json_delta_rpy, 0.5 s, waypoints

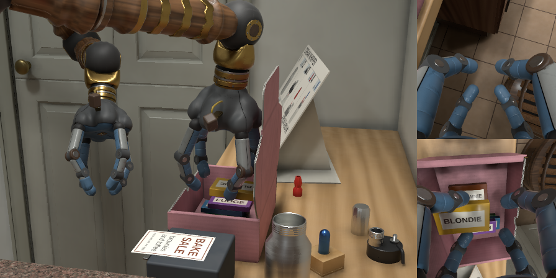R 725 -77 114, -14 2 -99, -67 73 11, 73, tips 0 -49 179, 42 0 178, 0 44 177, -49 2 179. L 469 -21 58, 18 -55 -82, -50 -77 40, 45, tips 0 32 178, 32 0 179, 0 -32 179, -32 0 179. Base. Camera 934 -1014 494, -22 93 -30, 97 23 0

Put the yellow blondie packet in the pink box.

{"right": {"position": {"x": 1.0, "y": -0.3, "z": -66.1}, "rotation": {"roll": -1.1, "pitch": 0.3, "yaw": 2.0}, "grip": 0.30, "thumb": {"thumb_x": 0.0, "thumb_y": 4.0, "thumb_z": -1.0}, "index": {"index_x": -0.1, "index_y": 0.0, "index_z": 0.1}, "middle": {"middle_x": 0.0, "middle_y": -0.3, "middle_z": -0.1}, "ring": {"ring_x": 6.1, "ring_y": -4.3, "ring_z": -2.0}}, "left": {"position": {"x": 0.0, "y": -0.1, "z": -0.1}, "thumb": {"thumb_x": 0.0, "thumb_y": 0.5, "thumb_z": 0.2}, "index": {"index_x": -0.1, "index_y": 0.0, "index_z": -0.3}, "middle": {"middle_x": 0.0, "middle_y": 0.9, "middle_z": -0.3}, "ring": {"ring_x": -0.1, "ring_y": 0.0, "ring_z": 0.2}}, "base": {"forward": 0.4, "left": -0.1, "turn_left": 0.0}}
